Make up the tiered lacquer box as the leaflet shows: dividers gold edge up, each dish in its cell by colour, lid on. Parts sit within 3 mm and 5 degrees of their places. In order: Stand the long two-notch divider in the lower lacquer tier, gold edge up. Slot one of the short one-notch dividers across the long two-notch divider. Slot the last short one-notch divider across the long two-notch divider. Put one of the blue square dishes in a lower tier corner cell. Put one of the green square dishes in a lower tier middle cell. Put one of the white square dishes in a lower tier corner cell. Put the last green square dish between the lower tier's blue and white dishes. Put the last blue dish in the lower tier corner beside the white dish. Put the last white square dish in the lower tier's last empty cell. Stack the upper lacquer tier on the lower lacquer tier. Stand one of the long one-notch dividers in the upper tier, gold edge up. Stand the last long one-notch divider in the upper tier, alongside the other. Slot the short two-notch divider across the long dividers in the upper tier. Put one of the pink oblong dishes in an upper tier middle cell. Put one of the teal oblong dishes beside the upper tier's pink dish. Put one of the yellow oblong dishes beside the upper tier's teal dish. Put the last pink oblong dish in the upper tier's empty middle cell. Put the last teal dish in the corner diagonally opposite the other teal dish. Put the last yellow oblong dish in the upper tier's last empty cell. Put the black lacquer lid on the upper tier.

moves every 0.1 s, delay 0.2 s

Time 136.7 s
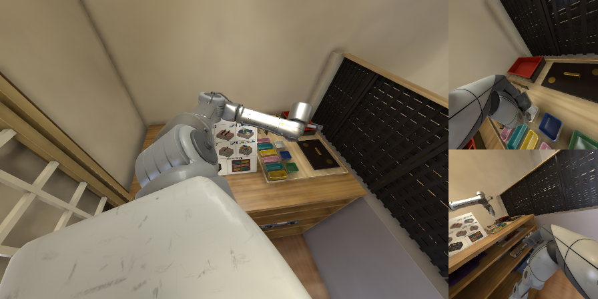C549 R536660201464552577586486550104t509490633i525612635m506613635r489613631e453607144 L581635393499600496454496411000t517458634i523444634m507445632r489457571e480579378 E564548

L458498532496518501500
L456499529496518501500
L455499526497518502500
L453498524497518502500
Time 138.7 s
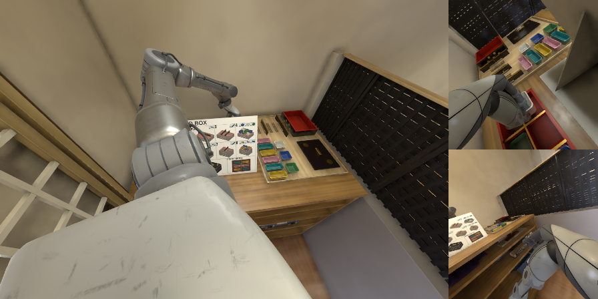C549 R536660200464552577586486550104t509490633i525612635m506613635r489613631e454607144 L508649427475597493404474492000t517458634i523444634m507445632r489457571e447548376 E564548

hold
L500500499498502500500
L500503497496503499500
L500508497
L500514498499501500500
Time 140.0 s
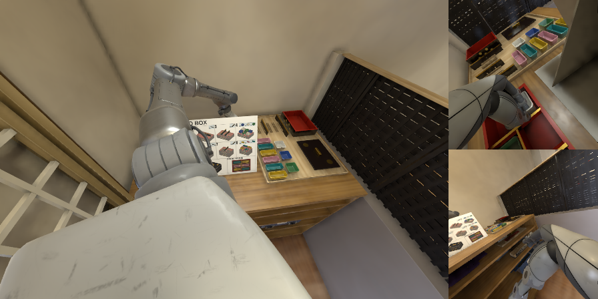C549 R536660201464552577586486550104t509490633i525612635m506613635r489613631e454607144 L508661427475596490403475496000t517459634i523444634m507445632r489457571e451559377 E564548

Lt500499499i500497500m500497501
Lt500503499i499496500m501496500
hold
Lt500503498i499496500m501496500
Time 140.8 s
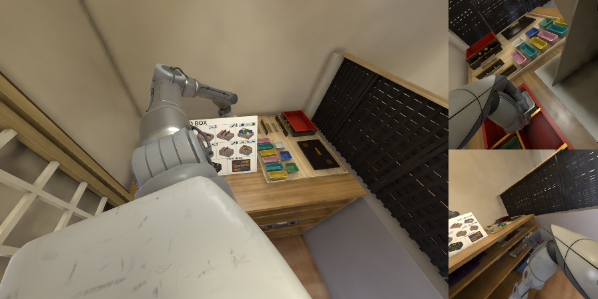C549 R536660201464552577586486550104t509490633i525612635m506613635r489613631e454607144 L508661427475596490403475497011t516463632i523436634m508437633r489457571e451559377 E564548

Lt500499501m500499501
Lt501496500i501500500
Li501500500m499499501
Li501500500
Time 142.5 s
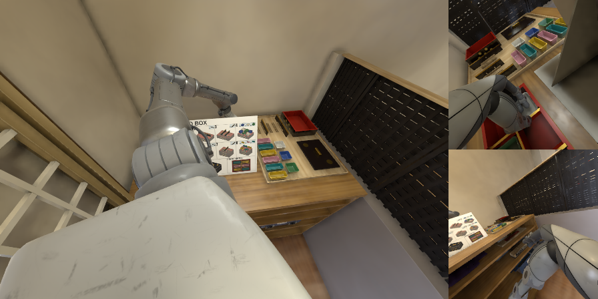C549 R536660200464552577586486550104t509490633i525612635m506613635r489613631e454607144 L509661427475596490403475496015t516466634i525434635m506435635r489457571e452557377 E564548

Le512489504
hold
L500499499
hold
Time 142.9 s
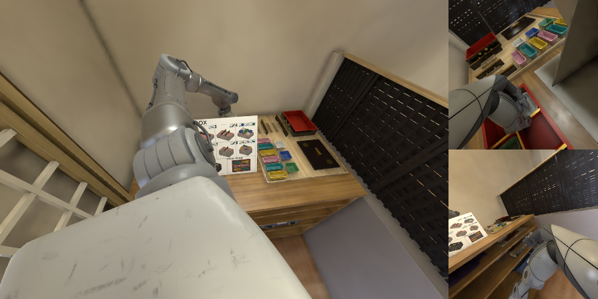C549 R536660200464552577586486550104t509490633i525612635m506613635r489613631e454607144 L509661427475596490403475496015t516466634i525434635m506435635r489457571e456552379 E564548

hold
L499497499t500499500i501500500m501500500
L498495498t500496499i501502499m501501499r500500499
L498491498500499501500t500499500i501500500m501500500r500500501
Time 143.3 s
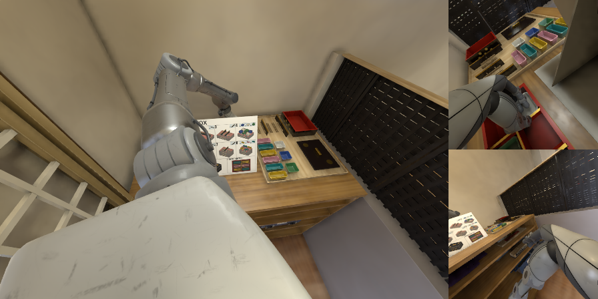C549 R536660200464552577586486550104t509490633i525612635m506613635r489613631e454607144 L508661427475596490403475496015t516465634i525434635m506435635r489457571e456552379 E564548

L499486499r500500501
L500478499500500500500m500499501
L502470499
L508463500r500500499
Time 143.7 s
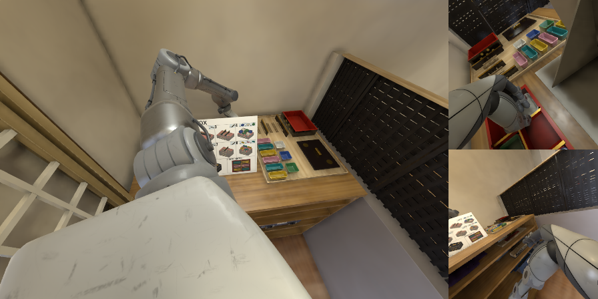C549 R536660200464552577586486550104t509490633i525612635m506613635r489613631e454607144 L508655427475596490403474496014t516464634i526435635m507435635r489457572e454548378 E564548

L517459501
L530462502
L541470505
L549480506e527510508
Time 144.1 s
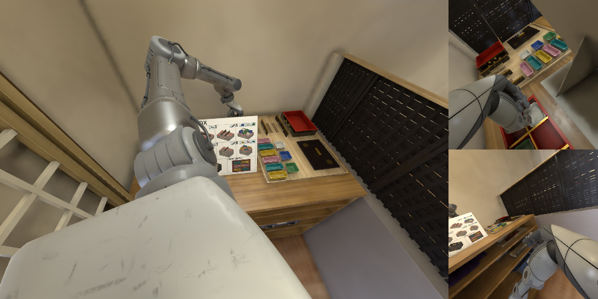C549 R536660201464552577586486550104t509490633i525612635m506613635r489613631e454607144 L516639428475596490403474496014t516464634i526434635m507434635r489457571e454541378 E564548

L553488507
L554494506
L554497506501499500500
L553498505501494498500
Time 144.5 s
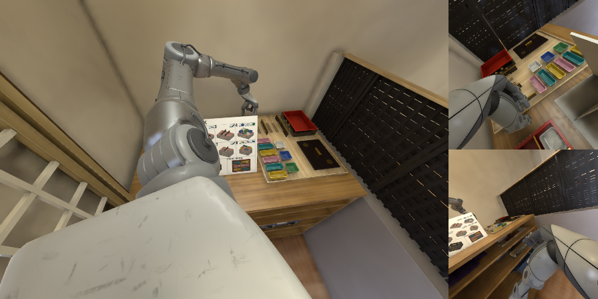C549 R536660200464552577586486550104t509490633i525612635m506613635r489613631e453607144 L538633431475596489404474496014t516464634i526434635m507434635r489457571e468547381 E564548

L553499503502489497500
L550499498503485497500
L548499493503482496500e522501500
L544499486503481496500e516498500
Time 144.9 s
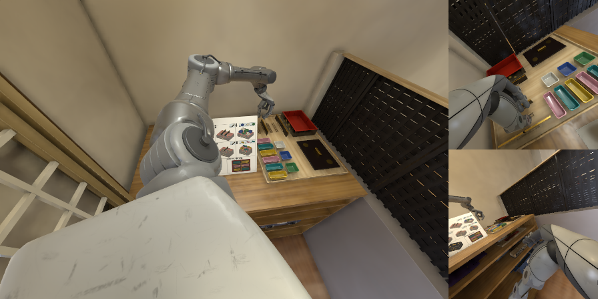C549 R536660200464552577586486550104t509490633i525612635m506613635r489613631e453607144 L561633432479597487405476481014t516464634i526434635m507434635r489457571e483554382 E564548

L540499481504481496500
L535500473504482496500
L529500467504482496500
L522500463504482496500
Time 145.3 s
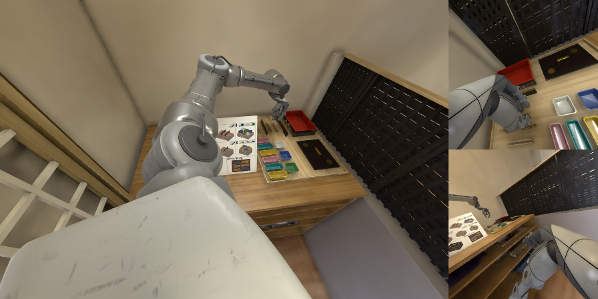C549 R536660200464552577586486550104t509490633i525612635m506613635r489613631e453607144 L578633426486598486412481457014t516464634i526434635m507434635r489457571e488553382 E564548

L517500460503482497500
L512500457503481497500
L508500456503481497500
L505500457503482498500
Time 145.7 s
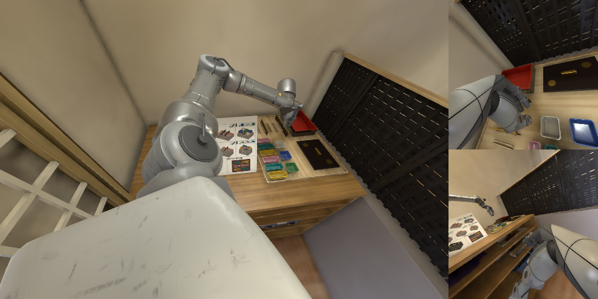C549 R536660201464552577586486550104t509490633i525612635m506613635r489613631e453607144 L588633408495599489429489431014t516464634i526434635m507434635r489457571e487555382 E564548

L502500456503482499500
L501500455504482499500e514511498
L501500455504481499500e519512497
L501501455503481500500e525516495
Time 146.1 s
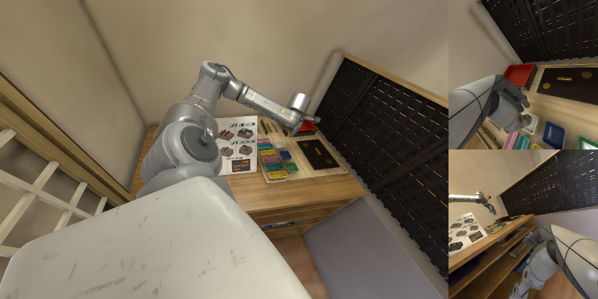C549 R536660201464552577586486550104t509490633i525612635m506613635r489613631e453607144 L590633390501600495450496413014t516464634i526434635m507434635r489457571e490559381 E564548

L501503455503482501500e530518493
L501506454504482501500e535521490
L501510454504482501500
L501518457504482502500
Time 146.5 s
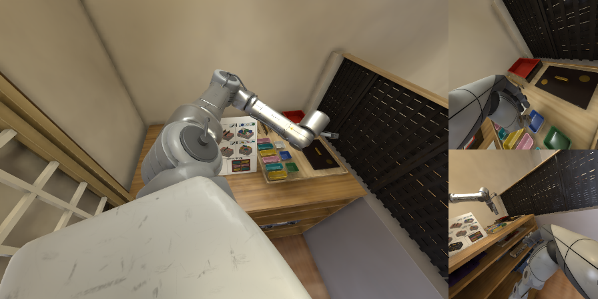C549 R536660201464552577586486550104t509490633i525612635m506613635r489613631e453607144 L591634371503600501476502403014t516464634i526434635m507434635r489457571e502567378 E564548

L500528463503482503500
L500534477503484503500
L499535490503487502500e520525483
L498531497502490501500
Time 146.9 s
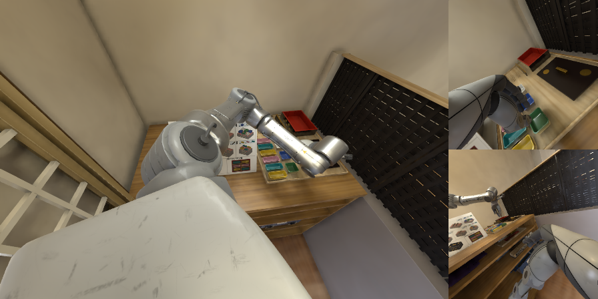C549 R536660201464552577586486550104t509490633i525612635m506613635r489613631e453607145 L591645357501600507502507400014t516464634i526434635m507434635r489457571e515581371 E564548

L498525499501494501500
L499514499
hold
hold
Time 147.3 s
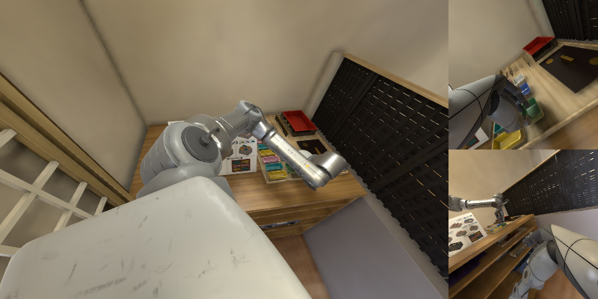C549 R536660201464552577586486550104t509490633i525612635m506613635r489613631e453607144 L591656356499600509512509401014t516464634i526434635m507434635r489457571e519588366 E564548

hold
L499499500
hold
L498499500
hold
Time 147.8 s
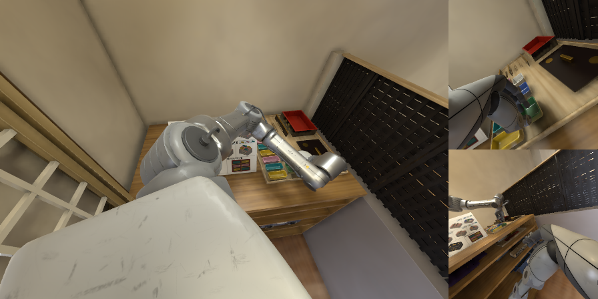C549 R536660201464552577586486550104t509490633i525612635m506613635r489613631e453607144 L591656356499600509512509401014t516464634i526434635m507434635r489457571e519588366 E564548

L499499500
hold
hold
L499510498500499500500
L499520497500499499500
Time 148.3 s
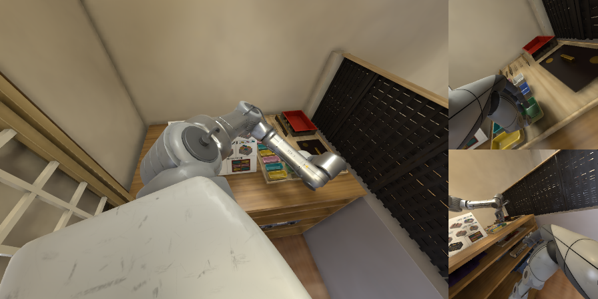C549 R536660201464552577586486550104t509490633i525612635m506613635r489613631e453607144 L591656357499600509512509401014t516464634i526434635m507434635r489457571e518588366 E564548

L499521498
L500516499
L500509499e502502498
hold
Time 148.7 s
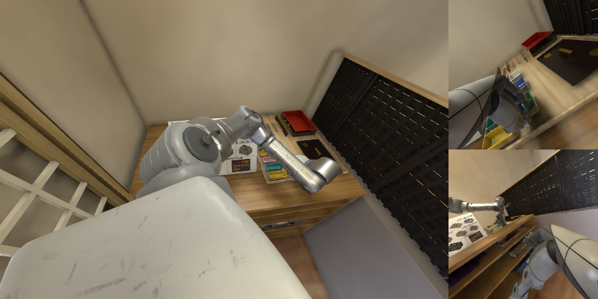C549 R536660201464552577586486550104t509490633i525612635m506613635r489613631e453607144 L591664356499600508513509401014t516464634i526434635m507434635r489457571e518592364 E564548

hold
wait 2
Lt501495501i500503500m499504501
Lt501494500i499504499m499506498
Lt501492499i499505499m499507497
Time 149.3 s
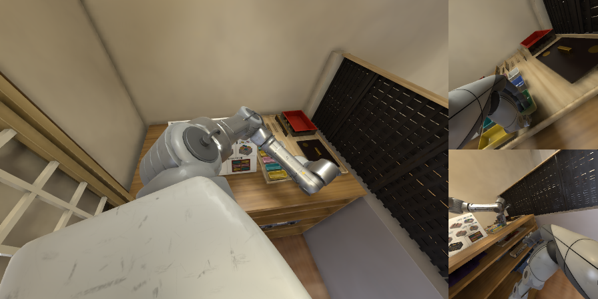C549 R536660201464552577586486550104t509490633i525612635m506613635r489613631e453607144 L591665356499600509513509401014t516464634i526434635m507434635r489457571e519592364 E564548

Li499505499m500507497
Li499505499m500506498
Lt501496500i499505499m500506498
Lt501494499i499506498m500507496
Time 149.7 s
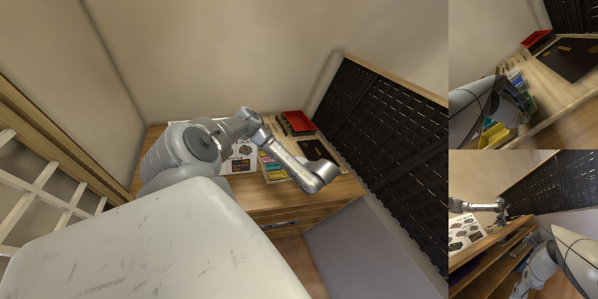C549 R536660201464552577586486550104t509490633i525612635m506613635r489613631e453607144 L591665356499600509513509401001t517458634i525440635m506442634r489457571e519592364 E564548

Lt502491498i499507497m499507496
Lt502489497i499507497
Lt502487496i499507497m499507496
hold
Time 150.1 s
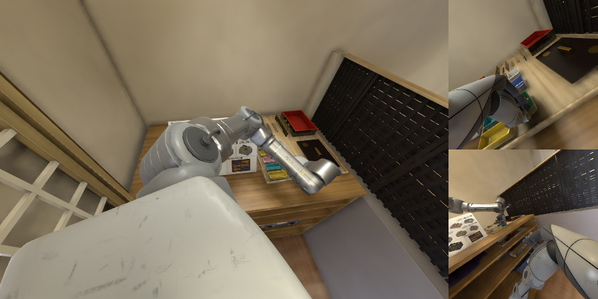C549 R536660201464552577586486550104t509490633i525612635m506613635r489613631e453607144 L591665356499600509513509401000t517458635i525443634m506444633r489457571e519592364 E564548

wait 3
L499499499
hold
hold
L499492499
L499485499
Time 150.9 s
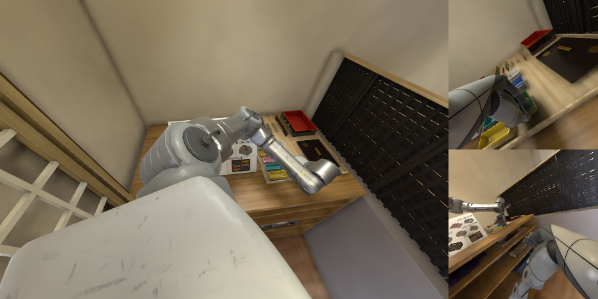C549 R536660201464552577586486550104t509490633i525612635m506613635r489613631e453607144 L591665356499600509513509401000t517458635i525443634m506444633r489457571e519592364 E564548

L500479499
L500478499
L500485499
hold
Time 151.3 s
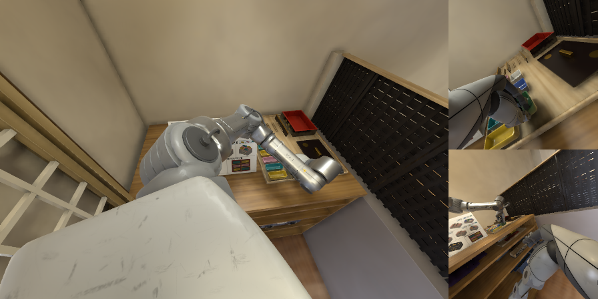C549 R536660201464552577586486550104t509490633i525612635m506613635r489613631e453607144 L591659356500600509513509401000t517458635i525443634m506444633r489457571e518589366 E564548

hold
hold
L499486500500503500500
L498473501499506500500e495481511
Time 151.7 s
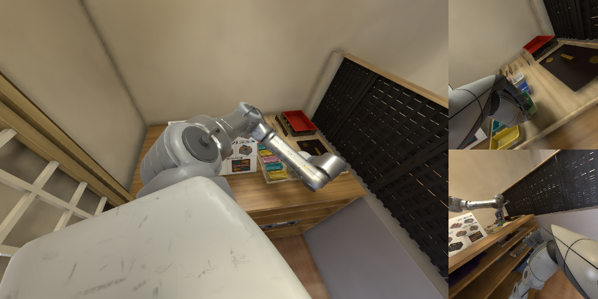C549 R536660201464552577586486550104t509490633i525612635m506613635r489613631e453607144 L591656356499600509513509401000t517458635i525443634m506444633r489457571e518589366 E564548

L497463504498508500500e491473515
L496457508498509500500e485470517
L493454515497511500500e478468518
L490455523497512500500e471464519
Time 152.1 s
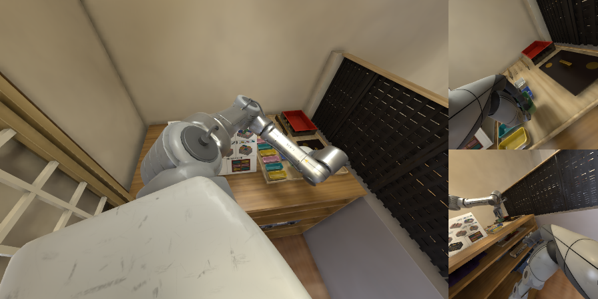C549 R536660201464552577586486550104t509490633i525612635m506613635r489613631e453607144 L590644357500600507503507400000t517458635i525443634m506444633r489457571e514578372 E564548

L487461532497513500500e464463518
L484470539497514500500e456465516
L482479544497514500500e454468512
L480488547497514500500e453472508
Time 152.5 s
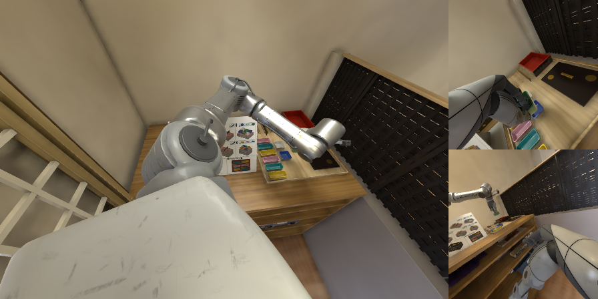C549 R536660201464552577586486550104t509490633i525612635m506613635r489613631e453607144 L586627369501600502484502401000t517458635i525443634m506444633r489457571e498563380 E564548

L480494548497514500500e454477504
L479497548497514500500e460478502
L476498547497515500500
L473498546497515500500
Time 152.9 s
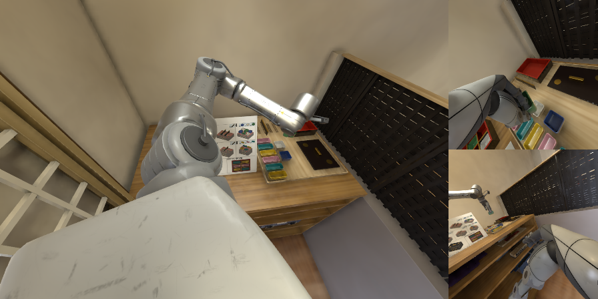C549 R536661201464552577586486550104t509490633i525612635m506613635r489613631e453608144 L578624389500600497463497407000t517458635i525443634m506444633r489457571e480553382 E564548

L469498543498515500500
L464499539498515501500
L460499534497515501500
L457499529497514501500
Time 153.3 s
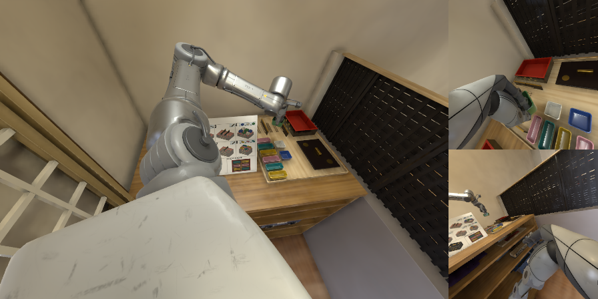C549 R536659201464552577586486550104t509490633i525612635m506613635r489613631e453607144 L566622409497600493443493418000t517458635i525443634m506444633r489457571e465543380 E564548

L453498523498514501500
L450498517498515502500
L449498511498515502500
L448498507498515502500
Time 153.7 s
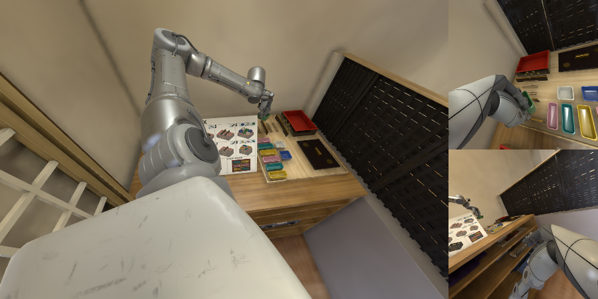C549 R536659201464552577586486550104t509490633i525612635m506613635r489613631e453607144 L546622421493599490426488434000t517458635i525443634m506444633r489457571e454533376 E564548

L448498503498515503500
L448499500498514503500
L448501498498514503500
L448504498497514504500
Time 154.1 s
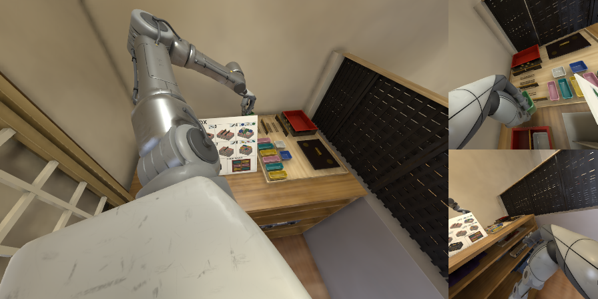C549 R536659201464552577586486550104t509490633i525612635m506613635r489613631e454607144 L524622425488599490414484452000t517458635i525443634m506444633r489457571e446524371 E564548

L450509498497514504500
L453516498498514504500
L463526498498513503500
L475534498498511503500
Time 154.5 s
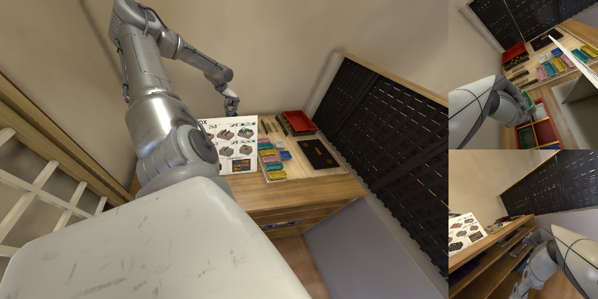C549 R536659201464552577586486550104t509490633i525612635m506613635r489613631e454607144 L501625425482598491406480471000t517458635i525443634m506444633r489457571e442520368 E564548

L488537498499510503500
L497534499499509503500
L500529498500506502500
L500522498500504501500
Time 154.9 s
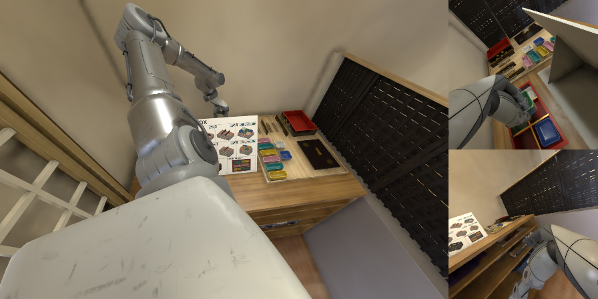C549 R536659200464552577586486550104t509490633i525612635m506613635r489613631e454607144 L491640425477597492404476488000t517458635i525443634m506444633r489457571e446529373 E564548

L500511498e507508505
Le505500502
hold
L500499499
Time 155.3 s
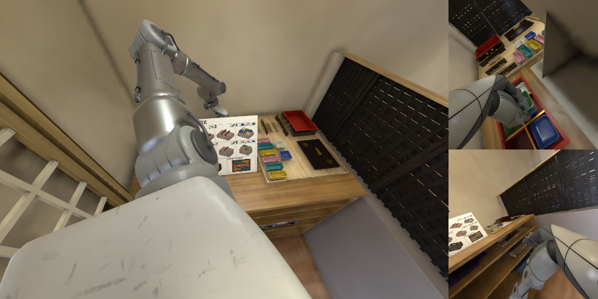C549 R536660200464552577586486550104t509490633i525612635m506613635r489613631e454607144 L491649424475597493403475493000t517458635i525443634m506444633r489457571e449533375 E564548

hold
L501501501497500502500
L503503501494501503500
L503508500
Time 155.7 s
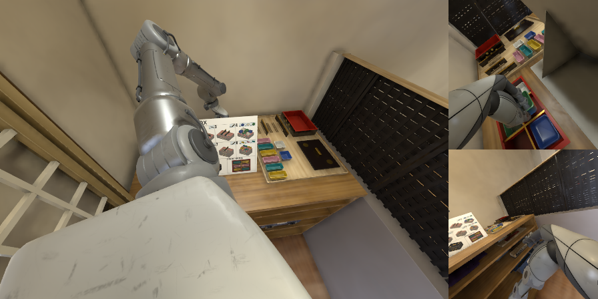C549 R536660201464552577586486550104t509490633i525612635m506613635r489613631e454607144 L491649425475596492404474493000t517458635i525443634m506444633r489457571e450534375 E564548

L501513500
L500518498
L500519498
L500517498
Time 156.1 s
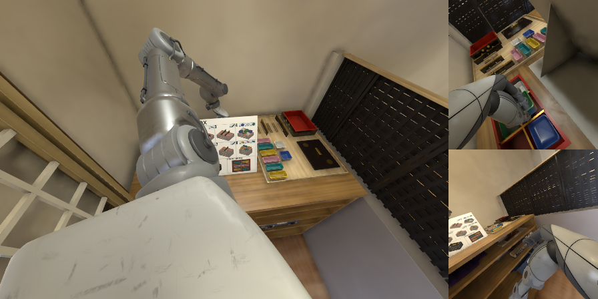C549 R536660200464552577586486550104t509490633i525612635m506613635r489613631e454607144 L492654425473595488404472495000t517458635i525443634m506444633r489457571e453539377 E564548

L500513500
L500506499
hold
Lt502489497m501503499
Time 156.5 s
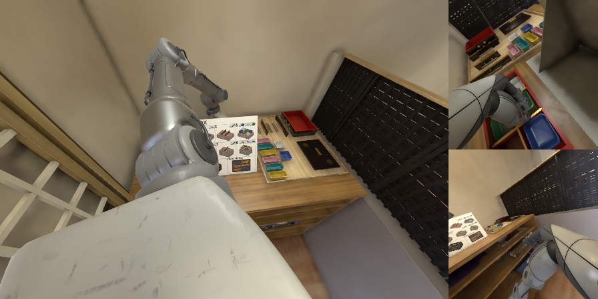C549 R536660200464552577586486550104t509490633i525612635m506613635r489613631e454607144 L492661425473595488404472495000t517458635i525443634m506444633r489457571e455544378 E564548

Lt502491497i498507497m500504497
Lt499505500i499496500m500496500
Lt500503499
Lm499496500
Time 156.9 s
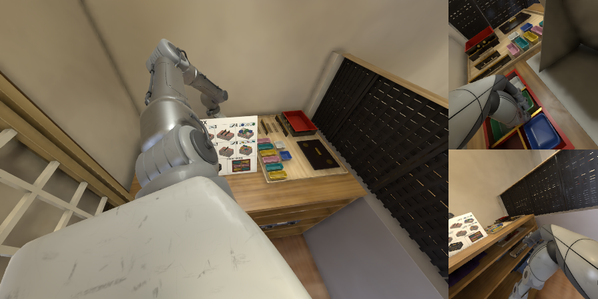C549 R536660201464552577586486550104t509490633i525612635m506613635r489613631e454607144 L492661425473595488404472495000t517458635i525443634m506444633r489457571e455544378 E564548

L500500499t500504499i500497500m499495501
Lt499506500i501497500m500494502
Lt498510501i501497500m500496502
Lt499507501
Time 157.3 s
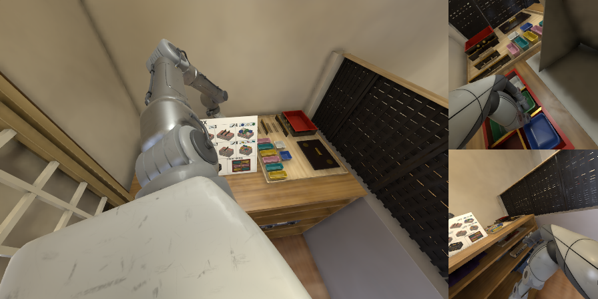C549 R536660201464552577586486550104t509490633i525612635m506613635r489613631e454607144 L492661425473595488404472495008t516462634i524438634m505438633r489457571e455544378 E564548

Lt500501501i500499501m501500501
Lt501497500
Lt501496500
Li500499501
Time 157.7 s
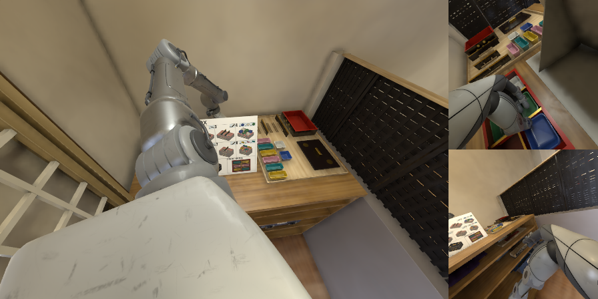C549 R536660200464552577586486550104t509490633i525612635m506613635r489613631e454607144 L492661425473595488404472495018t515469635i525436634m506435635r489457571e455544378 E564548

hold
Lm500499500
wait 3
L501499498
hold
hold
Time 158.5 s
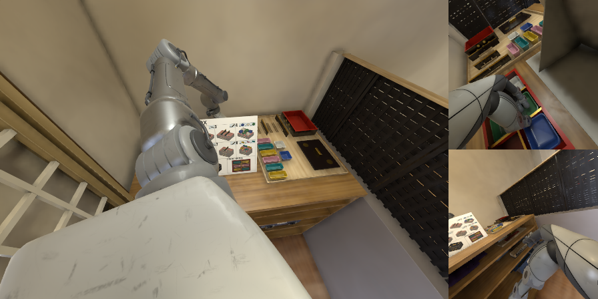C549 R536660200464552577586486550104t509490633i525612635m506613635r489613631e454607144 L492661425473595488404472495016t516466635i525434636m507434635r489457571e455544378 E564548

hold
L499497499t500498500i501500500
L497495499
L498491498
L499486498
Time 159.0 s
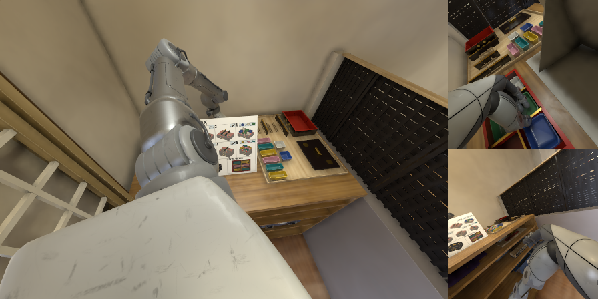C549 R536660200464552577586486550104t509490633i525612635m506613635r489613631e454607144 L491660425473595488404472495014t516465635i526434636m507434635r489457571e455543378 E564548

L500478499
L501472499500498499500
L505464500500494499500
L510458501501490498500
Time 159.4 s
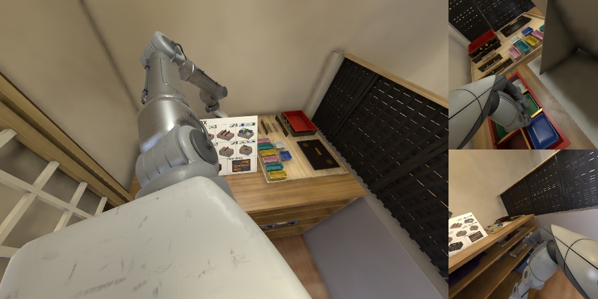C549 R536660200464552577586486550104t509490633i525612635m506613635r489613631e454607144 L491652424473596488404472494014t516464635i526434636m507434635r489457571e451537376 E564548

L519457503501488497500
L529460505501487497500
L538469507502486497500
L545479508502485497500
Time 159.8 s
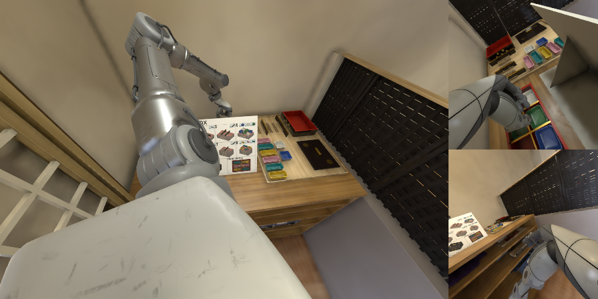C549 R536660201464552577586486550104t509490633i525612635m506613635r489613631e454607144 L500634426479597485406476477014t516464635i526434636m507434635r489457571e447527373 E564548

L549488509502484497500
L551494509503484497500
L552497508504484497500
L551499506504484497500
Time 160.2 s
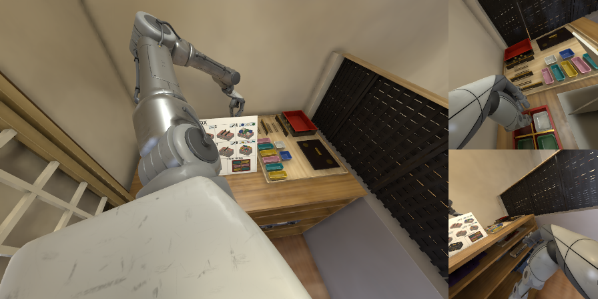C549 R536660201464552577586486550104t509490633i525612635m506613635r489613631e454607144 L521628430486598484413480454014t516464635i526434636m507434635r489457571e451530375 E564548

L552500500504484497500e522511508
L552500494504483497500e523512508
L551500487505483497500
L548501481505483498500
